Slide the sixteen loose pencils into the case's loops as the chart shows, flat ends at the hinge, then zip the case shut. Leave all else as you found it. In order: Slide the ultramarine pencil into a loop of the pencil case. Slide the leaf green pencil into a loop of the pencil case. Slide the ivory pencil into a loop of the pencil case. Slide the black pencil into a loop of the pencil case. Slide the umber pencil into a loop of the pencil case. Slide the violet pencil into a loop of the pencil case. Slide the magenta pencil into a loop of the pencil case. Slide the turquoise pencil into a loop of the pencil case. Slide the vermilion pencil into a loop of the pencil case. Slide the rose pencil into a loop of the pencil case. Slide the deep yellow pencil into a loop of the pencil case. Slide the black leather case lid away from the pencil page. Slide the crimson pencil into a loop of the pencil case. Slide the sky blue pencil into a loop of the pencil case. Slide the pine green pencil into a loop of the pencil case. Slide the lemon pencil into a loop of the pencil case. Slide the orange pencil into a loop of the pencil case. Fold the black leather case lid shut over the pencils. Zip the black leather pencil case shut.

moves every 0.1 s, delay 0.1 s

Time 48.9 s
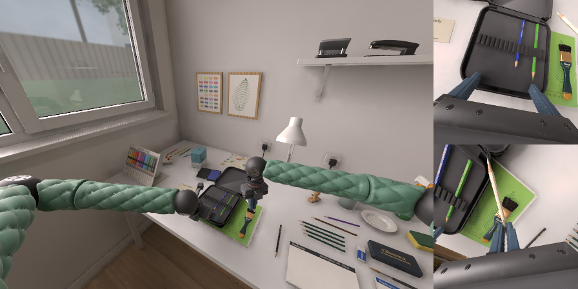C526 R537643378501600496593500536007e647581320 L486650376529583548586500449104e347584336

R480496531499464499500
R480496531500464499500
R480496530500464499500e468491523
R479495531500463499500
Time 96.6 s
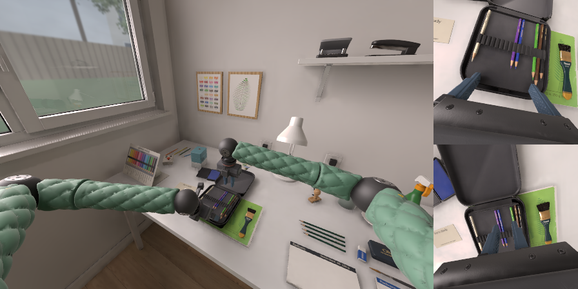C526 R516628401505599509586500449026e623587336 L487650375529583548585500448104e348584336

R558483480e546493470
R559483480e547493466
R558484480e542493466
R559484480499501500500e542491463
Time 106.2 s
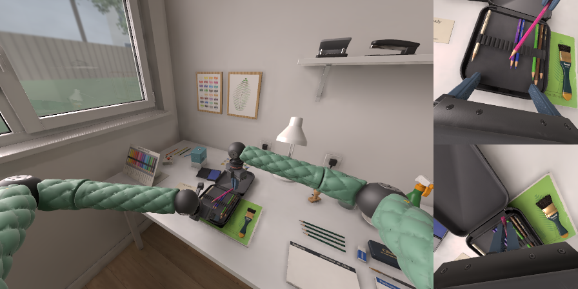C526 R520640410500600499562499421007e624591334 L486650376529582548586500448104e347584336

R501497553503476499500e469490517
R503507543502480499500e472498513
R504513528502487500500e481503508
R503515513502494500500
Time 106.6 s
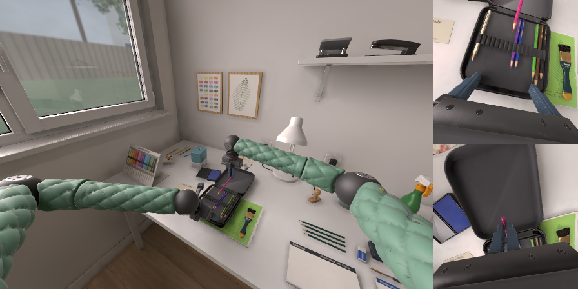C526 R519641431502600502584499445007e611586342 L487650375529582548586500448104e347584335

R503510504
hold
hold
R501499499
hold
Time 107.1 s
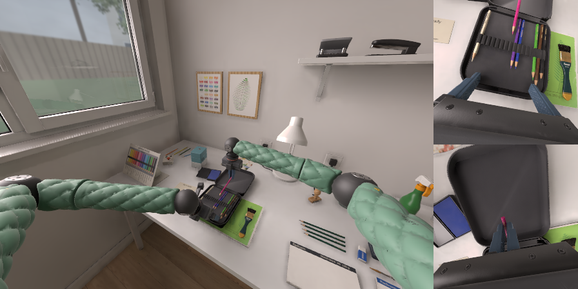C526 R520644433502600503585500448007e609587342 L487650375529582548586500448104e347584335

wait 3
R502499499
R503499498
hold
R501499499
hold
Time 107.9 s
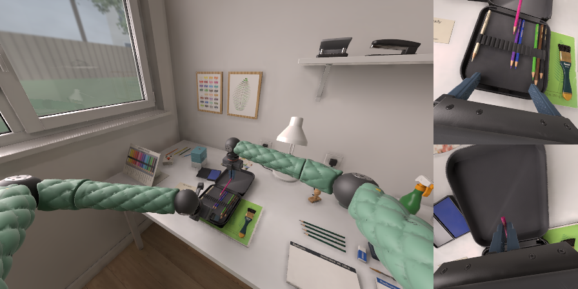C526 R520645433502600503585500448007e610587342 L487650375529582548586500448104e347584335

hold
R500500498
R498503495
R496506491499500501500
R494506487498500501500
R493504486497500502500
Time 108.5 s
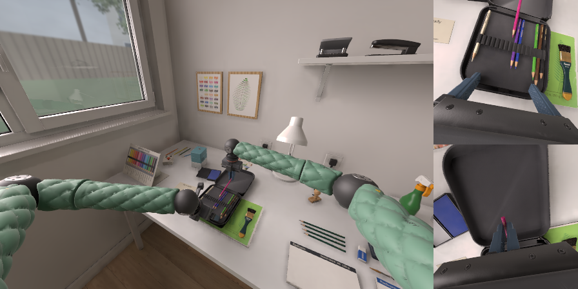C526 R519646431501600503585500448007e610588342 L487650375529582548586500448104e347584335

R493502487
R494501489498500501500
R494500489
R494500489499500501500
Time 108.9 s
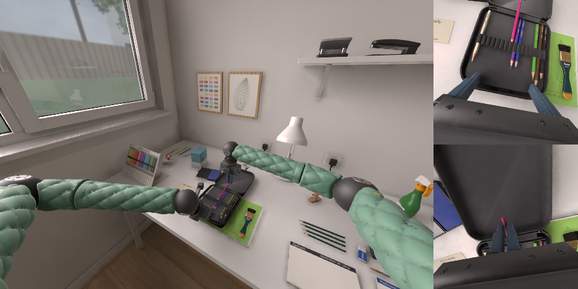C526 R516648426500600499585500448007e610591341 L487650375529582548586500448104e347584335

R495500489
R494500488
R493500487
R493499487
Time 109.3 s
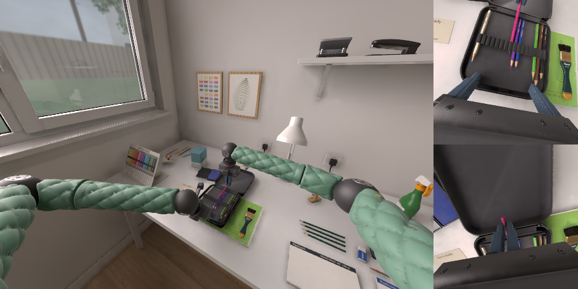C526 R514648422499600499585500448007e611592340 L486650375529582548586500448104e347584335

R493499487
R493500488
R493500487
R493499487
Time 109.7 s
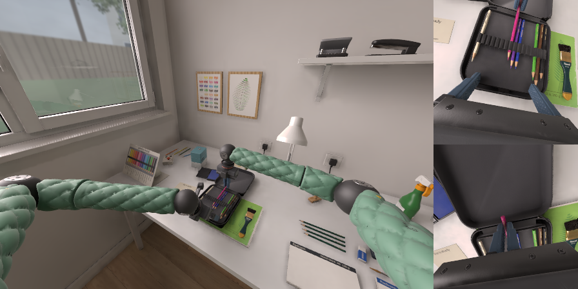C526 R511648418499600499585500448007e611593340 L486650375529583548586500448104e347584335

R494499487
R493499487
R493499487
R493498487
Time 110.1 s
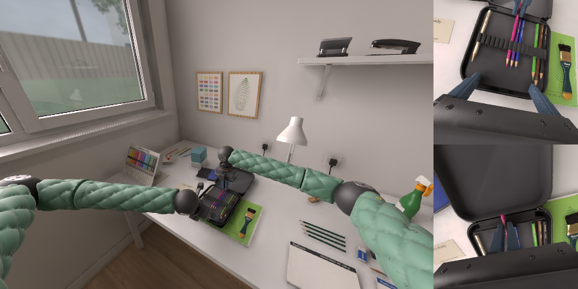C526 R509649413499600499585500447007e611594339 L486650375529583548586500448104e347584335

R493498487499500501500
R493499488
R493499488
R494499489499499500500
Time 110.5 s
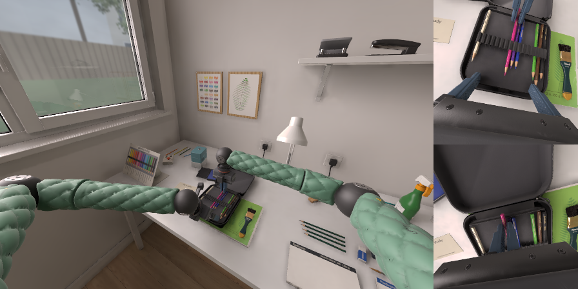C526 R506649409498600498585500447007e612595339 L486650375529583548586500448104e347584335

hold
hold
hold
R498498495
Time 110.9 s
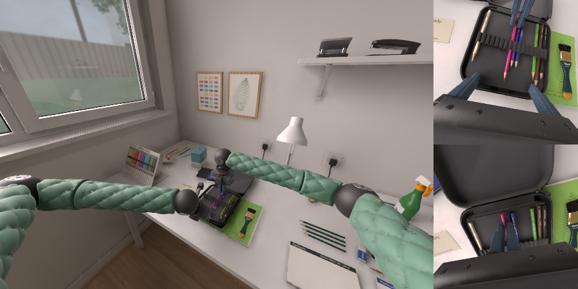C526 R505649407499600498585500448007e611596339 L486650375529583548586500448104e347584335

R496498493
R497498494
hold
hold
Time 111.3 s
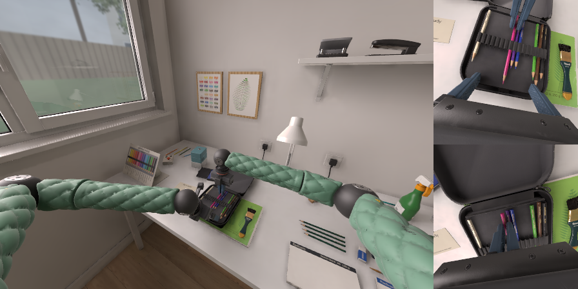C526 R504649405499600498585500448006e611596339 L486650375529583548586500448104e347584335

hold
R501499499500500500500
hold
hold
hold
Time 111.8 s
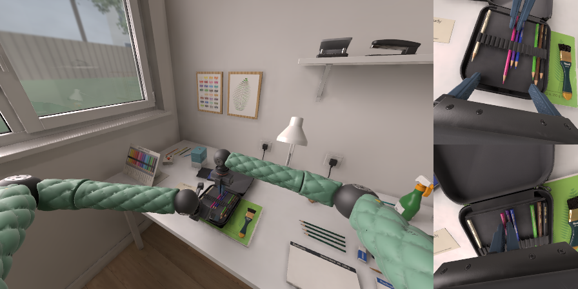C526 R504649405498600498585500447006e611596339 L487650375529583548586500448104e347584335

R501499499
hold
hold
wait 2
R501498499500500500510
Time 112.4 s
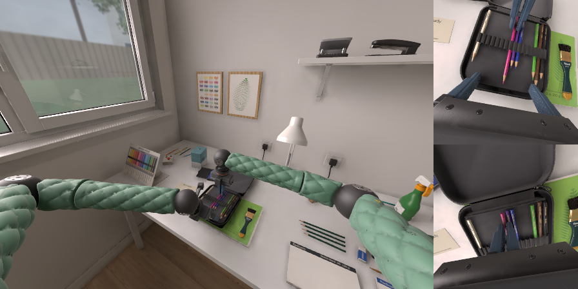C526 R504649405498600498585500447006e611596339 L487650375529583548586500448104e348584335

hold
hold
hold
R500494499
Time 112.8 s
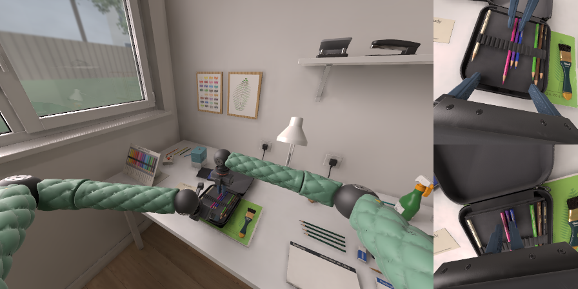C526 R504649405498600498585500447016e611596339 L487650375529583548586500448104e347584336

R500484499
R503473497500501500510
R510467494500503500500
R522470488500507500500
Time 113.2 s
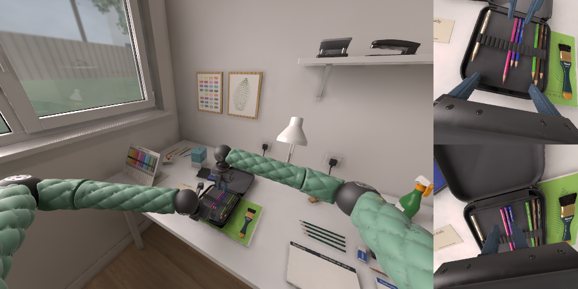C526 R505642405498600498584500446026e612594339 L487650375529583548586500448104e348584335

R537481481501511500500e533494485
R549493476501515499500e545497476
R557497473501517499500
R560499472501518499500
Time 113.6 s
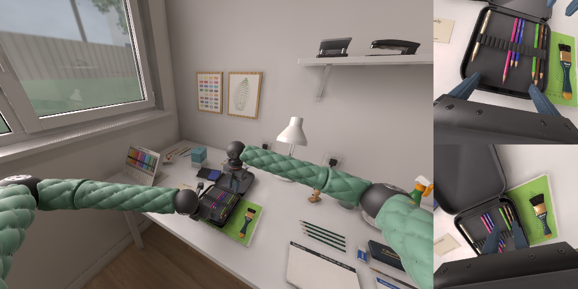C526 R521635396499600499573500432026e626590333 L486650375529583548586500448104e347584336

R561499474500518499500
R562497476500517499500e545499462
R563497478500516499500e544495460
R564495480500515499500e541494459
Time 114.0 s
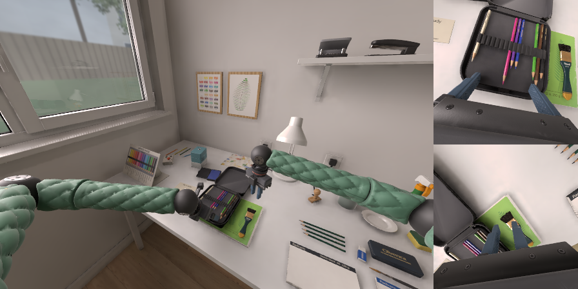C526 R547634386500600501553501415026e648591316 L486650376529583548586500448104e347584335

R563494482500514499500e537494459
R565493485500513498500e535493458
R563493488500512498500e531491460
R565491490500512499500e529490459
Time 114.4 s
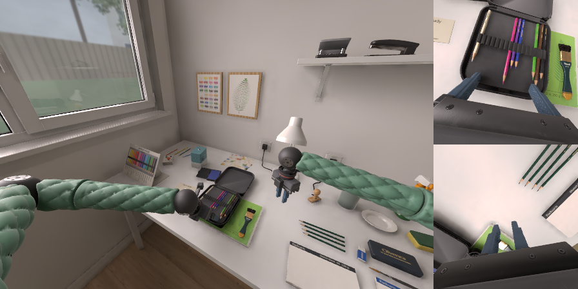C526 R574632379502600501535500406026e665588298 L486650376529583548586500448104e347584336

R565490491500511499500e527488459
R564490494500509499500e523488462
R565489497500509499500e519488466
R564489500500508499500
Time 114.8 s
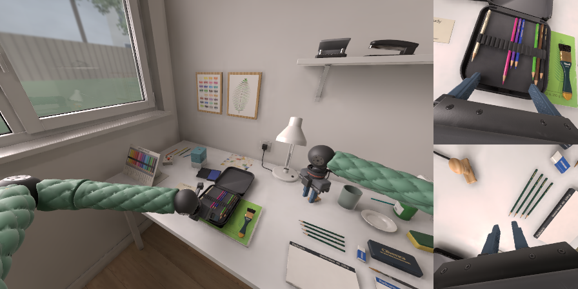C526 R602629376503600501520500402026e677582279 L486650376529583548586500448104e346584336

R565489502500508499500
R564491503500509499500
R564493505500510498500
R564495507500510498500e505492488
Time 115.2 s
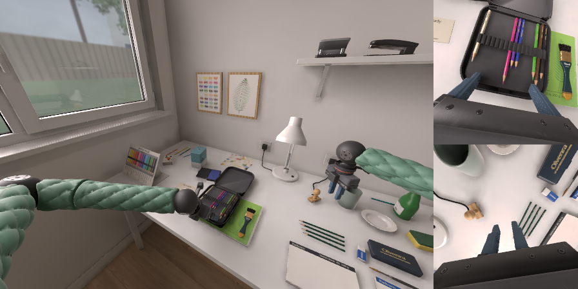C525 R630625377504600500507500400026e684578265 L486650376529583548586500448104e346584336

R563497510500511499500
R564499513501511499500
R563502515500512498500
R562504518500513498500
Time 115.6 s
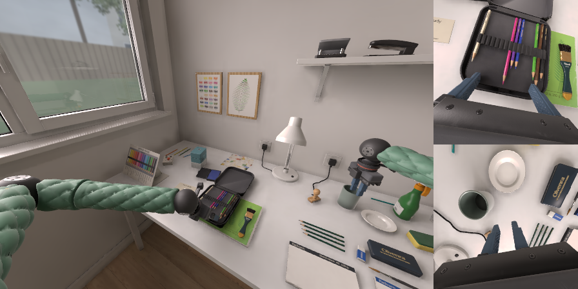C525 R658625382505600499491500400026e686575260 L486650376529583548586500448104e346584336

R559507520500513498500e494503517
R559510522500513498500e492503522
R559511525500513498500e489505529
R557513526500514498500e486506534
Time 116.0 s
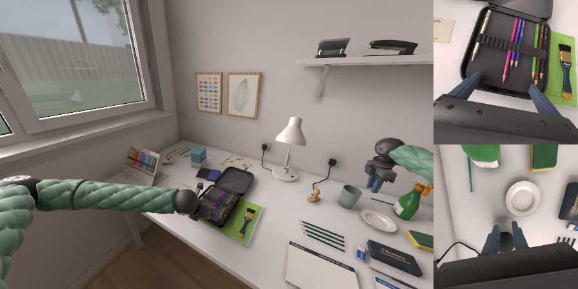C525 R684629391506600497472499404026e684576264 L485650376529583548586500448104e346584336

R557514526500514497500
R552518524500513497500
R542526520500510498500
R530529514500507498500
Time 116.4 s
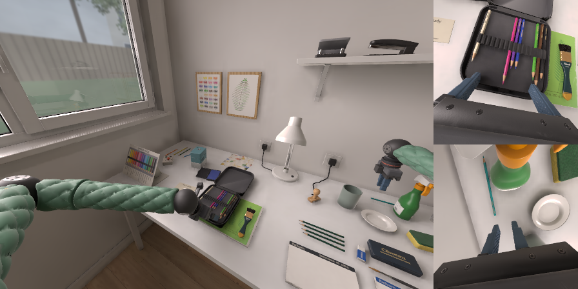C526 R708636401507600495454499411026e678578277 L485650376529583548586500448104e346584336

R514525507501504498500
R503516503
R499507501
R498501500500500500500
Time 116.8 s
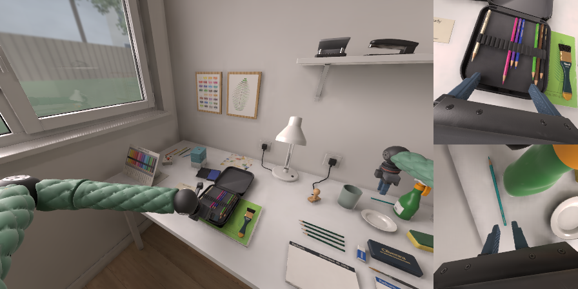C526 R714646403509600495449500414026e674582284 L485650376529583548586500448104e346584335

hold
hold
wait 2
R498498500
R497497500
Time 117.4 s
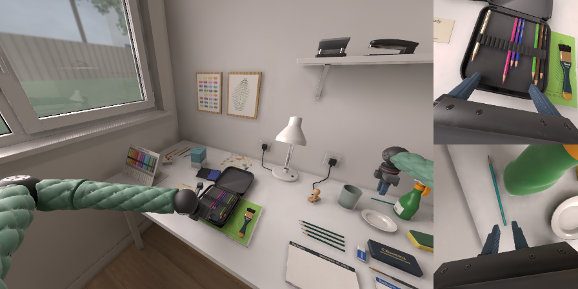C526 R714646403508600495449500414026e674582285 L485650376529583548586500448104e346584335

R497497500
hold
hold
R499499499
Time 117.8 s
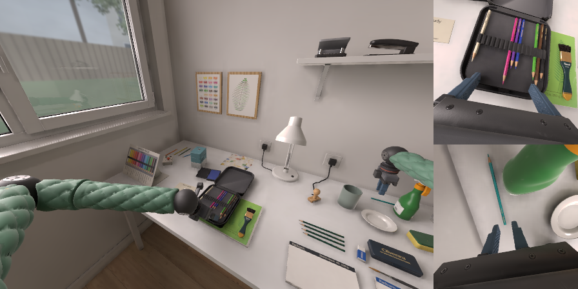C526 R714646404508600495449500414026e674582285 L485650376529583548586500448104e346584335

R500504500
R502511500
R503520501500500499500
R504525500e490510515
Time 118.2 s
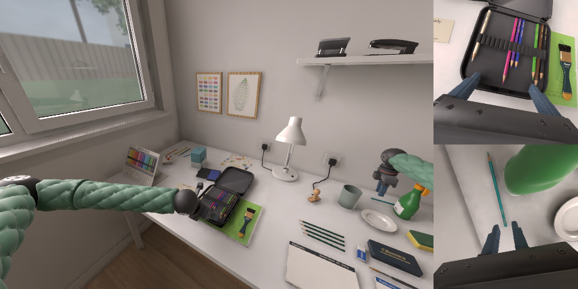C526 R714650404508600495449500414026e673584285 L485650376529583548586500448104e346584336

R503523499e491508514
R501517499
R499509500
R499505500
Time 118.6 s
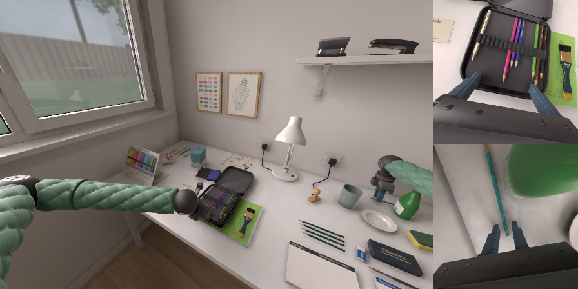C526 R716659404509599495449500414026e671586287 L485650376529583548586500448104e346584335

hold
hold
R499499499500500500474
hold
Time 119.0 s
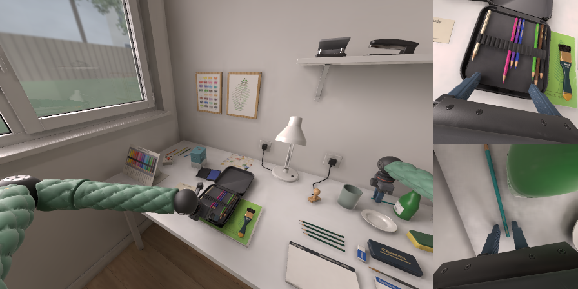C526 R716660404509599495449500414026e671587288 L486650376529583548586500448104e346584336

hold
hold
hold
hold
